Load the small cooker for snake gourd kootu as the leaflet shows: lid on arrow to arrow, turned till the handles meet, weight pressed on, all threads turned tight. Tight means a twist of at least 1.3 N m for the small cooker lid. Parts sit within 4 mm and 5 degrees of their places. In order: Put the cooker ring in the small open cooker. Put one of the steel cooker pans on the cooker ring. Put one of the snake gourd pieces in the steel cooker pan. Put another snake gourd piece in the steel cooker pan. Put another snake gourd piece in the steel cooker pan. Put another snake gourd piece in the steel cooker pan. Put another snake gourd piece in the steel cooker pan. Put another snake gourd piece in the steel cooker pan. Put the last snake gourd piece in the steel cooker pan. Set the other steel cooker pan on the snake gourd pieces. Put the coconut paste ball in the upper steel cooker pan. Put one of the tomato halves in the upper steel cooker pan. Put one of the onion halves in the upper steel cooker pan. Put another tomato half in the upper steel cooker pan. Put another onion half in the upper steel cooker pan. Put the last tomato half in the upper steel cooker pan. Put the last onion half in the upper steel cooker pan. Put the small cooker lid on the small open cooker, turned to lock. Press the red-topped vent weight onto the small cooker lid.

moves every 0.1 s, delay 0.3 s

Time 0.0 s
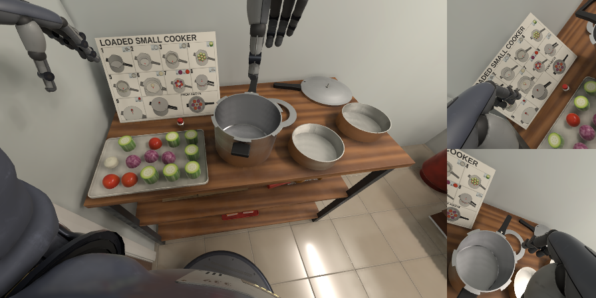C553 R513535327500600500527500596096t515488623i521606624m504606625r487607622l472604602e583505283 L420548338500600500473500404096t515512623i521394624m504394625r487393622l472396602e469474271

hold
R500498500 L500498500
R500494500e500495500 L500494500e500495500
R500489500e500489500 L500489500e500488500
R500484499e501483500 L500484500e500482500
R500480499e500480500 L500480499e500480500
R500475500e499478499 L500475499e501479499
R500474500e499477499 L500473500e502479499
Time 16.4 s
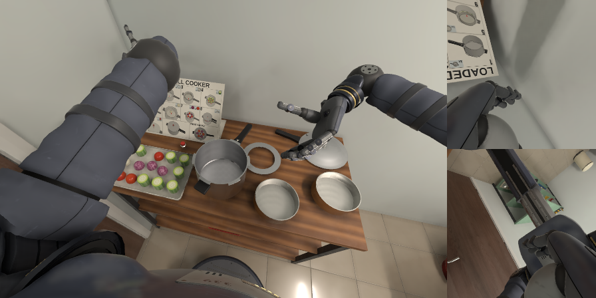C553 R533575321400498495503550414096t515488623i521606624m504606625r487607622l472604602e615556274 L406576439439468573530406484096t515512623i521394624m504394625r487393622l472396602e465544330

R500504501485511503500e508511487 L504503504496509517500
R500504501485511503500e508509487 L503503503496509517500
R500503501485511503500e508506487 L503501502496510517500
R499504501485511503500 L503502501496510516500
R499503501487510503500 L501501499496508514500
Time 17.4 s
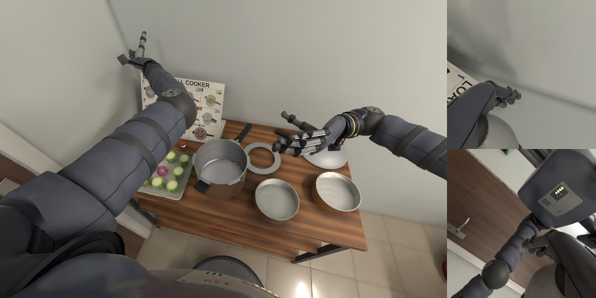C553 R533579324407494537463497407096t515488623i521606624m504606625r487607622l472604602e622565261 L412578443490457590573436478096t515512623i521394624m504394625r487393622l472396602e471569327

R499501501493506501500 L502498497498505508500
R498502501490508501500 L500497494496507511500
R498503502487511502500 L498497490495509514500
R497503502486512502500 L498499487494511515500
R497503502486512502500 L498498484493511515500
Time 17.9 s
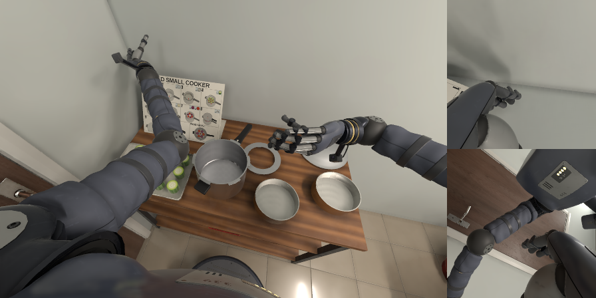C553 R533580325413500550451482415096t515488623i521606624m504606625r487607622l472604602e625566256 L412579442507463593581447473096t515512623i521394624m504394625r487393622l472396602e458597317

R498504502485512502500 L498499482493511516500
R499505502485512501500 L499499481494511516500
R499505502486512501500 L499500480494511516500
R498505502486512501500e504497491 L499502479494511516500
R498505502485512502500 L499505479495512515500
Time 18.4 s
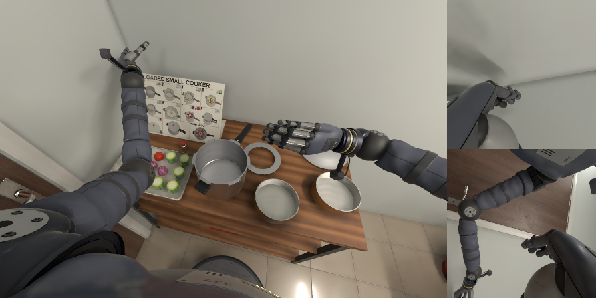C553 R532582327425511565436461433096t515488623i521606624m504606625r487607622l472604602e628567251 L412579435530478593586465464096t515512623i521394624m504394625r487393622l472396602e435609308

R499505503486511501500 L500506480495511514500
R500504502492507501500 L500504487497507509500
hold
R501501501500500500500
hold
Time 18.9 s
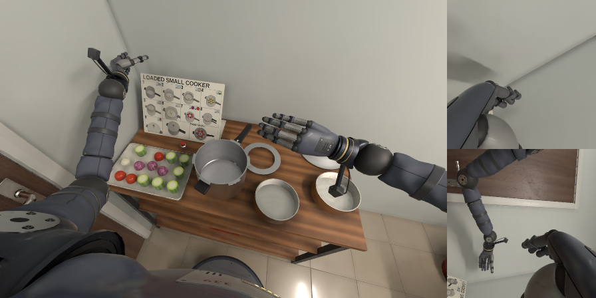C553 R532586329441530575425445464096t515488623i521606624m504606625r487607622l472604602e630567246 L413583423552502585584486448096t515512623i521394624m504394625r487393622l472396602e405608294

hold
R499499499
hold
R500499499 L499499500
R500499500 L499499500
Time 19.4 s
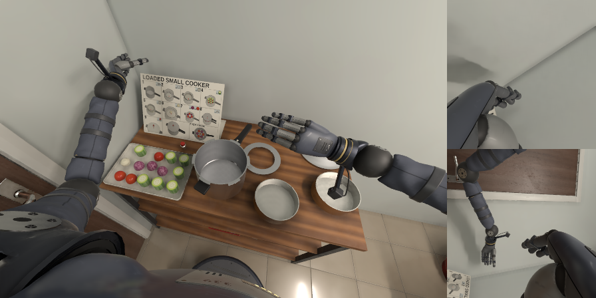C553 R532587329441531575425444464096t515488623i521606624m504606625r487607622l472604602e629567245 L413583422553502585584487447096t515512623i521394624m504394625r487393622l472396602e404608294

L499499499
hold
hold
hold
R500503501494505501500 L501504492498505506500
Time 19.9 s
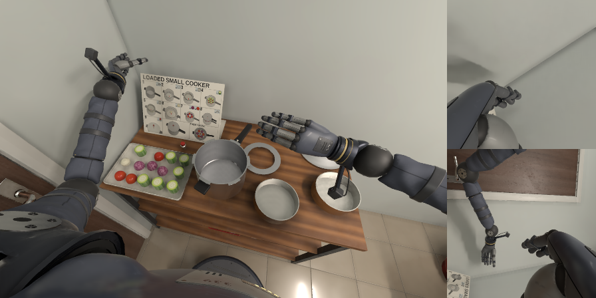C553 R532586329441531575425444464096t515488623i521606624m504606625r487607622l472604602e629567245 L413582422553502585584487447096t515512623i521394624m504394625r487393622l472396602e404608294

R500506503487510501500 L502510483496510513500
R499507503485512501500 L501512477496512515500
R499507503486512501500 L501512477496512515500
R500509505486512501500 L502513479496512515500
R502510508485512501500 L503514479497513515500
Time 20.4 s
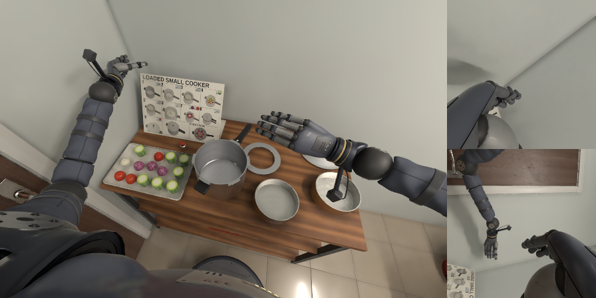C553 R532588330446537576424440475096t515488623i521606624m504606625r487607622l472604602e629567244 L413585418558510581581493442096t515512623i521394624m504394625r487393622l472396602e396605290

R502510510485512502500 L503515479497513515500
R501510511486512502500t500504501i500496501m500496500r500496500l500497502 L502514478497513515500
R499511511486512501500m500495500r500495500 L500514478497512515500
R500511512486512501500i500495501m500495500r500495500l500497502 L500514477498512515500
R500512515486512502500t500506501i500497501m500499500r500497500l500497501 L501515477498513515500
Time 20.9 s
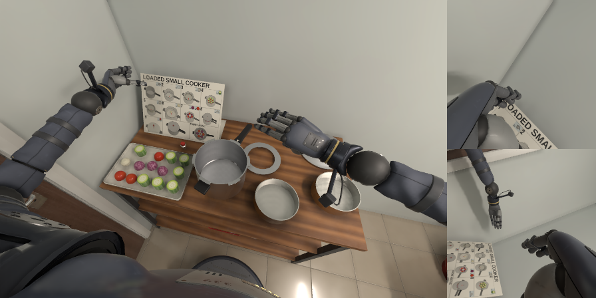C553 R533594334464559572424436513096t515488623i521606624m504606625r487607622l472604602e628574244 L415594405570534563563511424096t515512623i521394624m504394625r487393622l472396602e374583278

R501513516486512502500t500516503i500492502m500497501 L501514479498512514500
R501510513489509501500t500505501i500498500m500498500 L500510484498509511500
R500507509493506501500t500511502i500494501m500496500 L500507489499507507500
R500505507495504501500t500516501i500492501m500494500 L499505491500505505500
R500505507495504501500t500493498i500503499m500501500 L499505491499504505500
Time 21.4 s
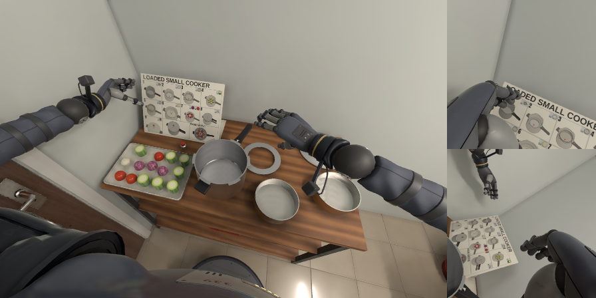C553 R533601340475574562431441543087t515497625i521598626m504601625r488601622l472599605e623581249 L415602394570554547543522412096t515512623i521394624m504394625r487393622l472396602e367565276

R500505507495504500500m500502500 L499505491499505506500
R500505506495504500500i500508498 L500504493500505505500
R500505506496503500500t500493499 L501505494500504504500
R500504506496503501500 L500504494499503503500
R500504505496503501500e496503505 L500503494499503503500e499499497
